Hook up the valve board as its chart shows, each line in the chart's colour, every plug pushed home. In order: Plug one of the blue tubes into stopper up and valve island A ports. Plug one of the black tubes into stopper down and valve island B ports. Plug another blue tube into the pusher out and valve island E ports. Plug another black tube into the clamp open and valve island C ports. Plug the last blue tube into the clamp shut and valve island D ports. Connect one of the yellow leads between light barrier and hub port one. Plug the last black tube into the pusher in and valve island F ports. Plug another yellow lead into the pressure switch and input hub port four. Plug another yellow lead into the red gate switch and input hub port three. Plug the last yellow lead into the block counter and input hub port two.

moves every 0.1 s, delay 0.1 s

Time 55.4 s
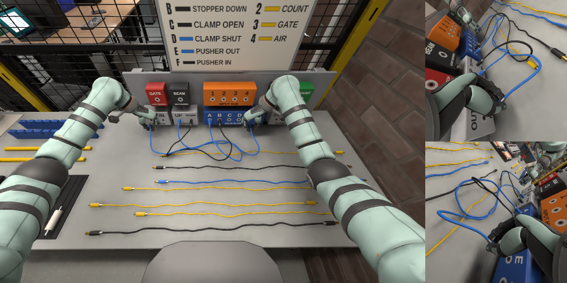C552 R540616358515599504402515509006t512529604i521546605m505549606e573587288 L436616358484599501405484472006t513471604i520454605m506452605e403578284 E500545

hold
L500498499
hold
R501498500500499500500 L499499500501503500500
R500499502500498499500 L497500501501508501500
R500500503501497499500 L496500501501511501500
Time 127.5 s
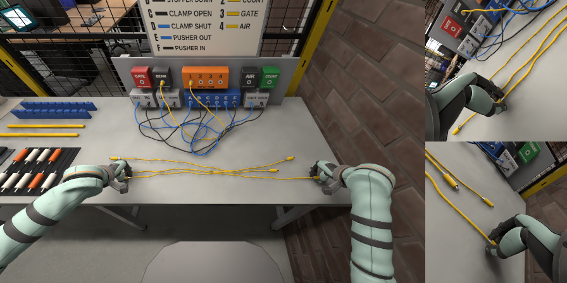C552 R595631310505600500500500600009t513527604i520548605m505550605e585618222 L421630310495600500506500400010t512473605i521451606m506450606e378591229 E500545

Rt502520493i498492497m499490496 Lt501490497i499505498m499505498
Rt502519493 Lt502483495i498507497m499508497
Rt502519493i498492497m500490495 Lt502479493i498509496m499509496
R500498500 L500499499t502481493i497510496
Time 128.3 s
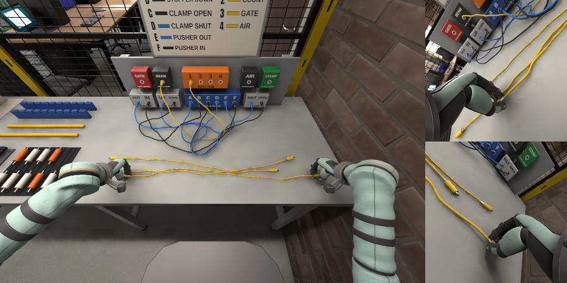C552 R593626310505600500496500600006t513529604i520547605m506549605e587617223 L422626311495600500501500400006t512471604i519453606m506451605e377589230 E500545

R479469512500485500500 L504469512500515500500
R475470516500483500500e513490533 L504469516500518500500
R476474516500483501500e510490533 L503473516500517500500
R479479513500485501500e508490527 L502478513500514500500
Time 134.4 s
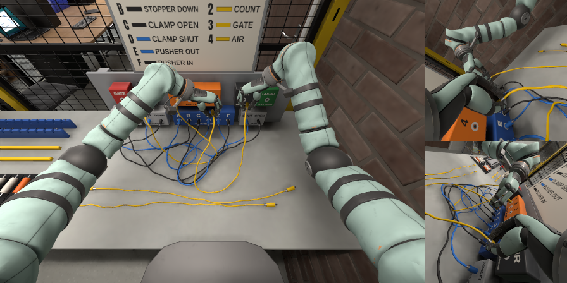C552 R531588358499600505402498520006t513529604i520547605m507549605e571580293 L500590349525596509404526487006t512471604i520453606m506451605e423578293 E500545

hold
hold
L499499500
hold
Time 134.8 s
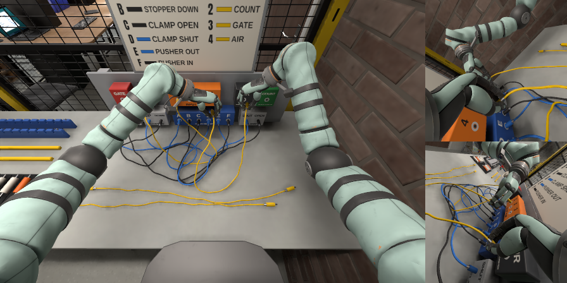C552 R531588358499600505402498520006t513529604i520547605m507549605e571581293 L500590350525596509404526487006t512471604i520453606m506451605e423578293 E500545

hold
hold
R499500500500495496500 L499498504500502500500
R498501502500491493500 L498498511500503500500
R497501504500490492500e487486509 L497498517501504500500
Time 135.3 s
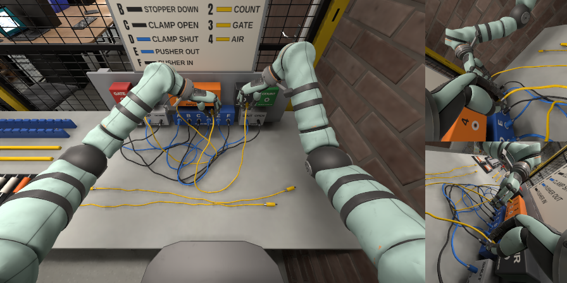C552 R531588358501600505402500517006t513529604i520547605m507549605e570579294 L500590351525596508404526488006t512471604i520453606m506451605e423578294 E500545

R497500504500490492500 L497498521501506500500
R498499503500490492500 L498497518501507500500
R498499502501490493500 L498497514501506501500
R499498502501494496500 L499497509
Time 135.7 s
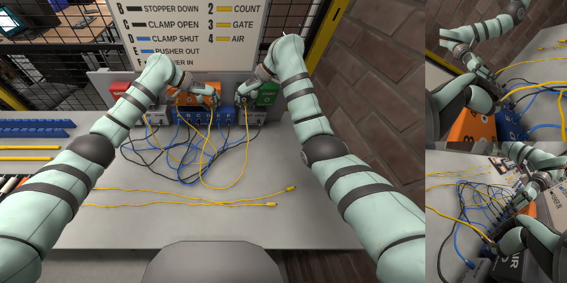C552 R530589360512599506401512502006t513529604i520547605m507549605e566573297 L499589359526596506404526497006t512471604i520453606m506451605e430572297 E500545

R500498504 L500498506
R500498505 L500499505
R500498505 L500498506501500500500
R500498505501500500500 L499498505502500500500
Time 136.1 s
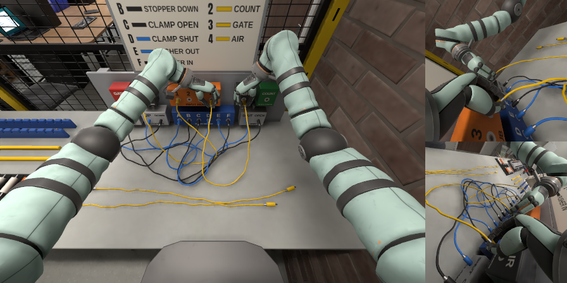C552 R530590363516599507401516496006t513529604i520547605m507549605e563569299 L499589363526596506403526499006t512471604i520453606m506451605e434568299 E500545

R501498504502500500500 L499499504503499500500
R502499504503500500500 L498500505504498500500
R502499505503500500500 L498501506504498500500
R502500506502500500500 L498502507504499500500
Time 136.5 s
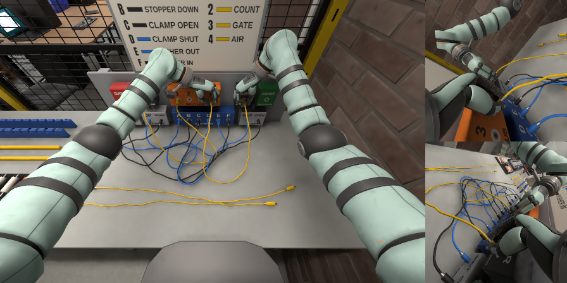C552 R530589366515598509401516496006t514529604i520547605m507549606e563568300 L499589366526596510403526500006t513471604i520453606m506451605e435568301 E500545

R502501507502500500500 L498502508504499500500
R502501507 L497503507
R502500505 Lt501481492m499511495
R501499504 L498501505
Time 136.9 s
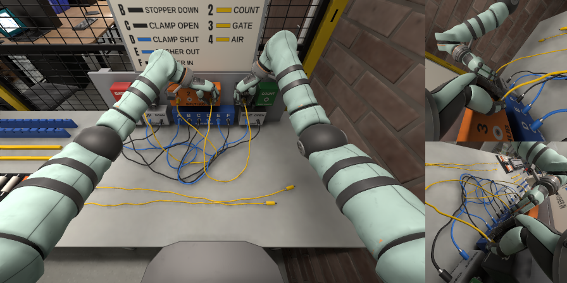C552 R531590368515598512401516496006t514530604i521548605m507550606e562567301 L499590368526595515404526500006t514470604i521452606m506450606e435569301 E500545

R500498504 L499500505500499501500
L500500505
hold
hold
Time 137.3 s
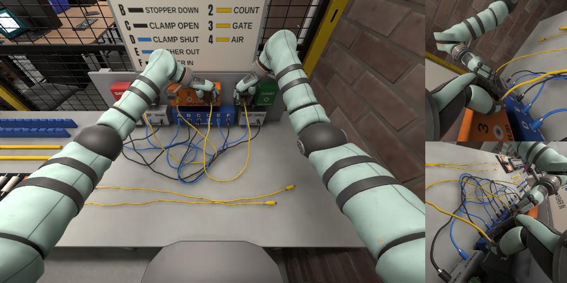C552 R531590368515598512401516496006t514530604i521548606m507550606e562567302 L499590369525596515403526500006t514469604i521452606m507450606e435568302 E500545

hold
R501499502t500517493 L499501502t501483493m498510495
R501499500t499509496i498497498m498494497 L499501500t500491496i498505497m499505497
R501498498t499498500i500504500m499502499 L499500500t499503500i500496499m498497499
R501496497t498492500i500508500m499506499 L499497498t499508501i501491500m499494500
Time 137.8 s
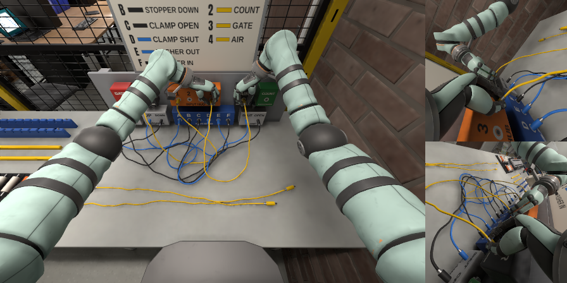C552 R531590368515598512401516496007t514530604i521548606m507550606e562567301 L499590368525596515403526500006t514470604i521452606m507450606e434569301 E500545

R501488494t499491500i500508500m499507499 L499489494500499500500t499509501i500491500m499494500
R502480489500502500500i499507500 L497481489500498500500i499493499m499495500
R505479480501508501500t500497500i500503500m499502500 L491479480499493500500t500503500i499498500m499498500
R509483473501513502500 L485483473498488501500i499500500
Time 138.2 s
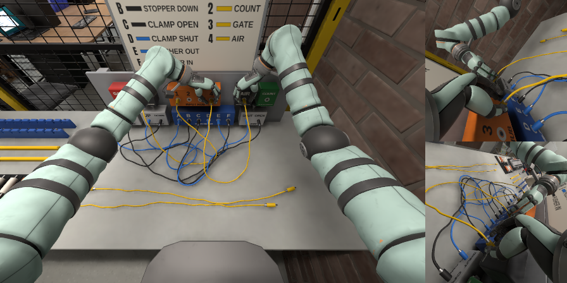C552 R531585364516598512401516498022t513522604i520556605m505557605e565568298 L498586364525596515403525498021t513478605i521443605m506444605e431569298 E500545

R514492473500516502500i500499500 L478492473497485501500
R517501476500517502500e522522485 L473501476496483501500
R519506478500518502500e520523483 L469506478496483501500
R520507479500519503500 L467507479496483501500
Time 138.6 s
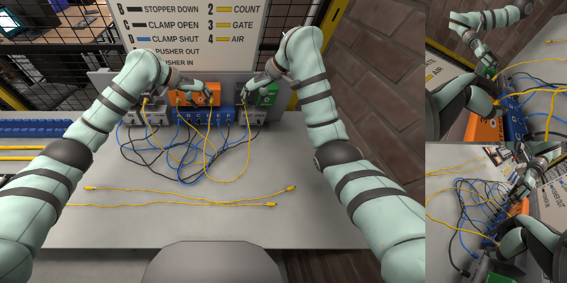C552 R537582354516598510403513521023t513522604i520557605m505557605e575578294 L489582354520597517406523476022t513478605i520443605m505443605e414574293 E500545

R521508478500518503500 L465507478496483501500e467508477
R523507477500518502500 L463507477496483502500e468506475
R524507476499518502500 L461507476496483502500e467503472
R524507476500518502500 L460507476496483501500
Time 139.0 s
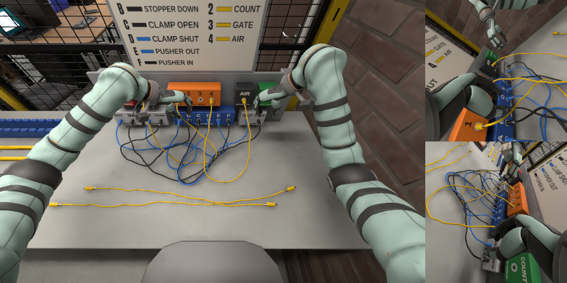C552 R546586344515599507412509547023t513522604i520557605m505557605e586587284 L473586345513598517415520451022t513478605i520443605m505443605e398577282 E500545

R524507476500519502500 L460507476496483501500
R525507476500519502500e519513474 L460507476496483502500
R525508476500518502500e517514472 L460508476496483502500
R524510476500518502500e516513471 L461509476496483502500
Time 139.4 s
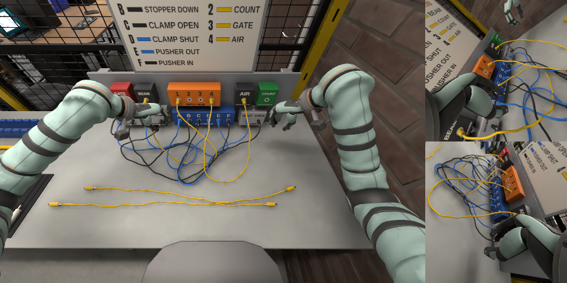C552 R556589334513599504429506570023t513522604i520557605m505557605e596594272 L455590335508599514431516430022t513478605i520443605m505443605e384576268 E500545

R523511476500518502500e514512470 L461511476496482502500
R523512476500518502500e511513469 L462512477496482502500
R522514477500518501500e507513468 L463514477496483502500
R521516478500518501500e503514466 L465516477496483502500e488494465
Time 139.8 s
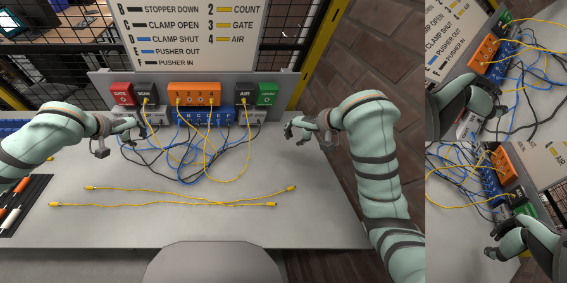C552 R567595324510599502451503587023t513522604i520557605m505557605e602600258 L438595325502599511451510413022t513478605i520443605m505443605e373572251 E500545

R520518478500518502500e498516465 L467518478496482502500e491497467
R519521478500518502500e494518464 L468521479496482502500
R518524479500518501500e489519463 L469524480497482503500
R517525481501517501500 L472525481497483503500
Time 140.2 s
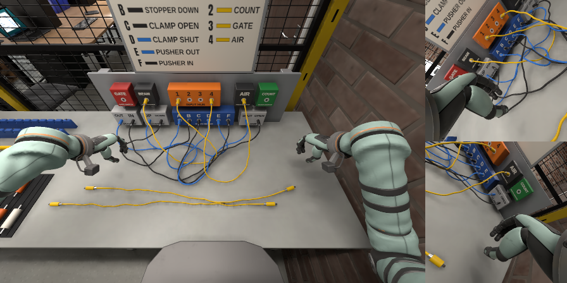C552 R575603314507600500477501597023t513522604i520557605m505557605e602607242 L423603315498600505476504403022t513478605i520443605m505443605e369570236 E500545

R513525484501514501500 L478525484497486502500
R509523488500510501500 L484523488498490501500
R505514494500505500500 L491514494499494501500
hold
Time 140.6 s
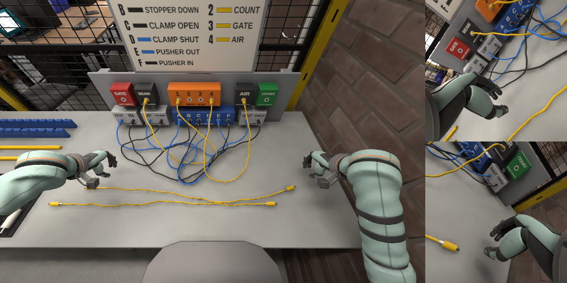C552 R581615307505600500498500600023t513522604i520557605m505557605e595614227 L414614309496600501496501400022t513478605i520443605m505443605e369573226 E500545

hold
hold
hold
hold
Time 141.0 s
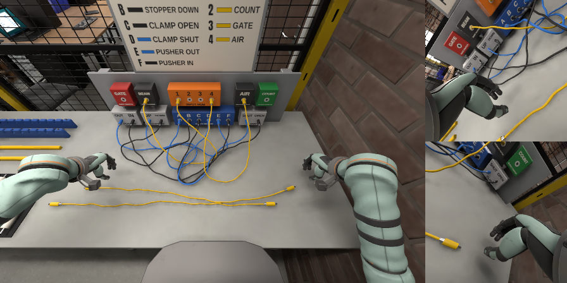C552 R582616307506600500499500600023t513522604i520557605m505557605e595614226 L413616308495600500498500400022t513478605i520443605m505443605e369574226 E500545

hold
R500499499 L501498498
hold
hold
hold
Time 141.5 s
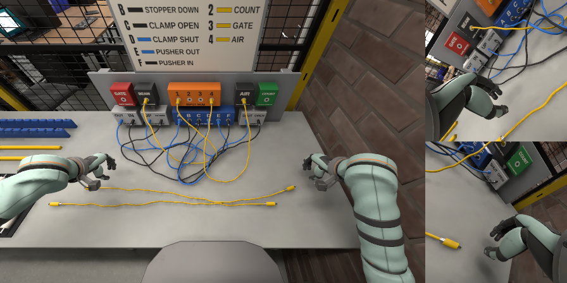C552 R582616307506600500499500600023t513522604i520557605m505557605e595614226 L413616308495600500498500400022t513478605i520443605m505443605e369574226 E500545

B499503500
B494512500
B488525500
B483537500
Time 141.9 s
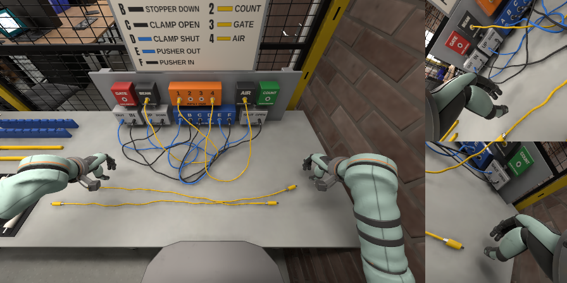C552 R581617307505600499499501600023t513522604i520557605m505557605e594614225 L412615307494600500498500400022t513478605i520443605m505443605e368573225 E500545

B479546500
B476551500
L499499500 B475552500
B477548500
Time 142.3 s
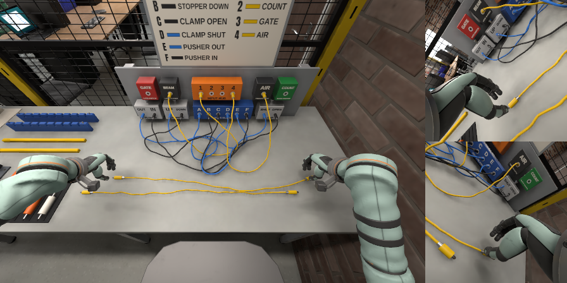C552 R582616307506600500499500600023t513522604i520557605m505557605e598614227 L413616308495600500498500400022t513478605i520443605m505443605e372574227 E500545

B481541500
B485532499
B491520499
hold
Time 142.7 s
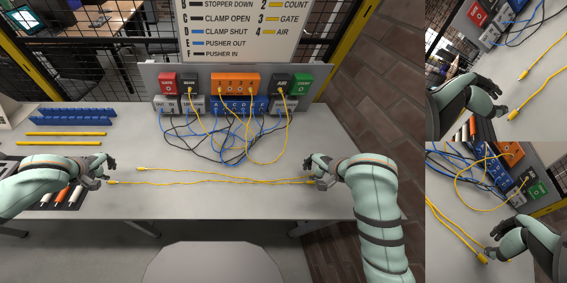C552 R582615307506600500499500600023t513522604i520557605m505557605e598614227 L414616308495600500498500400022t513478605i520443605m505443605e372574227 E500545

hold
R511502502 B500500500
R515500501
R514498499 L497500499
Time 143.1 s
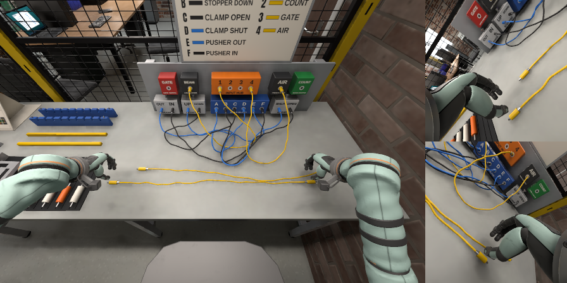C552 R584616307505600500499501600023t513522604i520557605m505557605e595613225 L413615308495600500498500400022t513478605i520443605m505443605e368574225 E500545

R514499499501501500500 L498500499500500500500
R509500500500501501500
hold
hold
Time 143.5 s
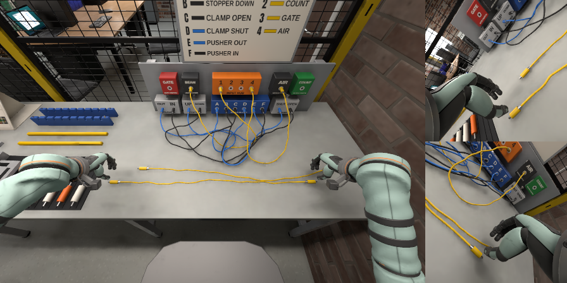C552 R589617308505600500500500600023t513522604i520557605m505557605e598612224 L413616308495600500498500400022t513478605i520443605m505443605e369574226 E500545

hold
hold
hold
R499507497 L500507497500499500500
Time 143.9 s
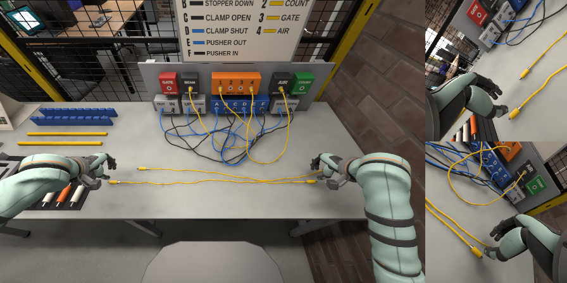C552 R589617308505600500500500600023t513522604i520557605m505557605e598612224 L413616308495600500498500400022t513478605i520443605m505443605e369574226 E500545

R498516495501499499500 L500516496
R497519494 L500520495500499500500
R497519494 L500521495
R498518496500499500500e489504489 L500518497500499500500
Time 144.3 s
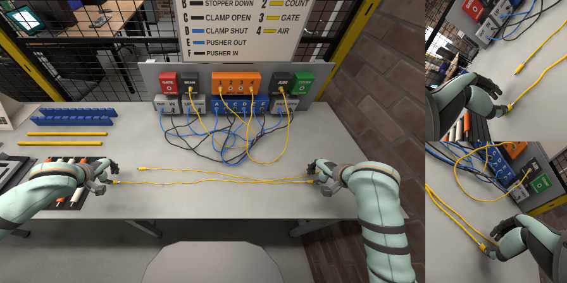C552 R588624306505600500499500600023t513522604i520557605m505557605e595614220 L413623307495600500500500400022t513478605i520443605m505443605e371578224 E500545

R499515498 L500515498
R500511499 L500512499
R500507498 L500508499
R500503498
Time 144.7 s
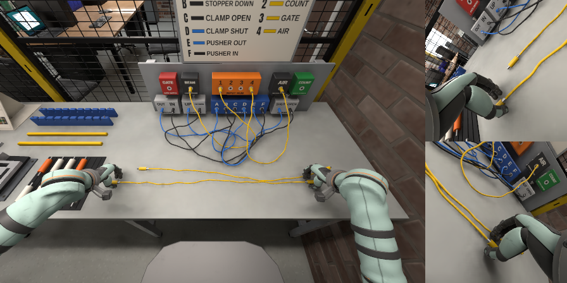C552 R587630306506600500498500600023t513522604i520557605m505557605e591615216 L413630307495600499500499400022t513478605i520443605m505443605e373583222 E500545

L500500498
hold
hold
Rt500502500i500497500m501498500 Lt500497500i500503500m501503500
Rt500504500i500495500m501496500 Lt500494500i500505500m501505500
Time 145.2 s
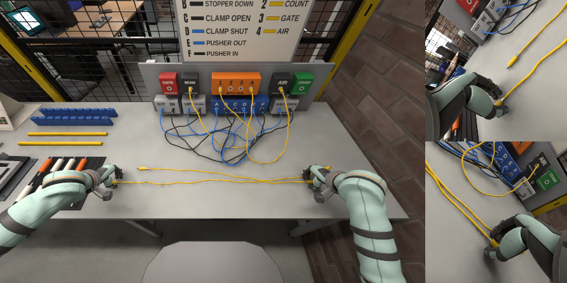C552 R587631305506600501498500600023t513522604i520557605m505557605e591615215 L413631307495600500500500400022t513478605i520443605m505443605e373583222 E500545

hold
Rt500504500i500494499m500496500 Lt500495500i500506500m500505500
R500500499t500503500i500493499m500496500 Lt500495500i500507500m500505500
Rt500503500m500496500 Lt500495500i500507499m500505500
